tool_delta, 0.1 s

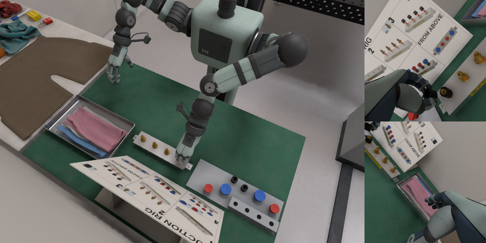R -237 627 608, 1 100 1, -50 1 -87, 81, tips 12 -11 103, 18 88 105, 4 90 105, -11 90 102. L 1 712 300, 0 100 0, 50 0 87, 15, tips 13 -25 104, 20 -53 105, 5 -53 105, -9 -36 47. Base. Camera 802, -1 85 52, 100 1 0

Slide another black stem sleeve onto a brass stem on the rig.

R500500500t500500500i500501499m500500500r500500500 L532498500500500500485t501489497i499506498m500504498r500500500 B500500500
